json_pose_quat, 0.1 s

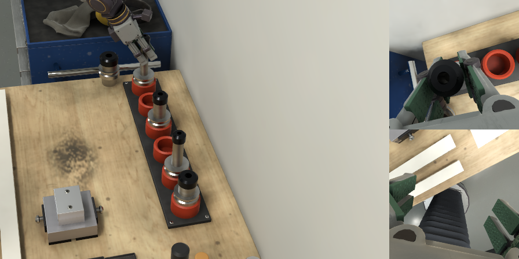R 506 50 242, 0 0 -100, 0 -100 0, 112. L 503 784 145, 36 35 -86, 70 -71 0, 23. Camera 1283 -491 1192, -32 68 -66, 87 49 8
{"right": {"position": [0.506, 0.050, 0.242], "rotation": [0.001, 1.000, 0.000, -0.001], "gripper": 0.112}, "left": {"position": [0.503, 0.784, 0.145], "rotation": [0.099, -0.894, -0.365, -0.242], "gripper": 0.023}}

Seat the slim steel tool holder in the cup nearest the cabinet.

{"right": {"position": [0.505, 0.050, 0.242], "rotation": [0.001, 1.000, 0.000, 0.000]}, "left": {"position": [0.502, 0.784, 0.146], "rotation": [0.099, -0.894, -0.365, -0.241], "gripper": 0.056}}
